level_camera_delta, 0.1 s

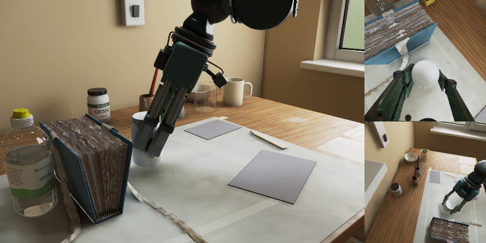R -71 262 665, -43 90 -2, -5 0 100, 67. Camera 1102, 0 33 94, 100 0 0

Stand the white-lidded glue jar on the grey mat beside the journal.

R500516500500500499490
